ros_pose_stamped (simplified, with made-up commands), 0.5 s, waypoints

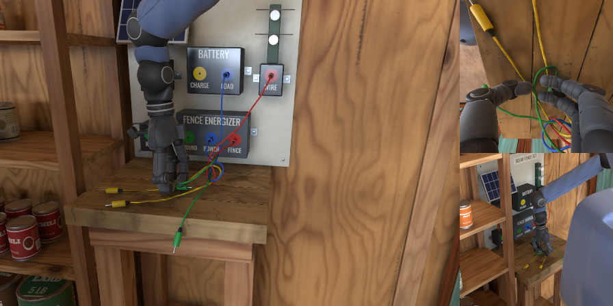R 698 0 790, 6 -10 -99, 93 36 2, 11, tips 0 -19 159, 15 15 160, -15 14 161. Camera 160 -465 1093, 83 48 -29, 50 -86 2
pose: {position: {x: 0.6979, y: -0.0001, z: 0.7905}, orientation: {x: 0.564, y: 0.824, z: -0.025, w: 0.051}}
gripper: {position: 0.0108}
thumb: {thumb_x: 0.0000, thumb_y: -0.0186, thumb_z: 0.1588}
index: {index_x: 0.0152, index_y: 0.0154, index_z: 0.1603}
middle: {middle_x: -0.0152, middle_y: 0.0141, middle_z: 0.1605}

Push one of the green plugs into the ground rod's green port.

pose: {position: {x: 0.6984, y: 0.0006, z: 0.7909}, orientation: {x: 0.564, y: 0.824, z: -0.025, w: 0.051}}
gripper: {position: 0.0000}
thumb: {thumb_x: 0.0000, thumb_y: -0.0106, thumb_z: 0.1587}
index: {index_x: 0.0152, index_y: 0.0058, index_z: 0.1600}
middle: {middle_x: -0.0152, middle_y: 0.0033, middle_z: 0.1604}
